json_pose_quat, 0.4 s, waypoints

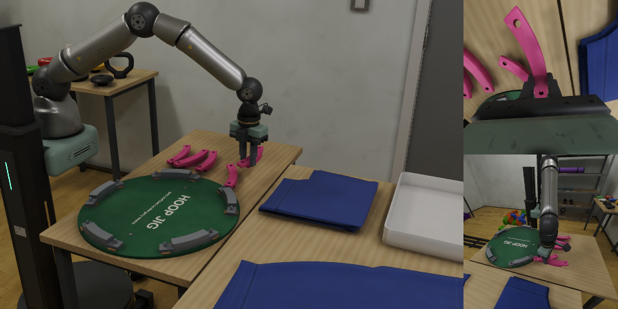R 177 -616 66, 0 0 -100, -23 -97 0, 25. Camera -1066 -1135 685, 83 38 -41, 42 -91 0
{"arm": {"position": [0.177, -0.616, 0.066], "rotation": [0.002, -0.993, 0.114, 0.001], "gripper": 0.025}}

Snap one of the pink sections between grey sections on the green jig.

{"arm": {"position": [0.035, -0.638, 0.065], "rotation": [0.001, -0.995, 0.104, -0.002], "gripper": 0.001}}
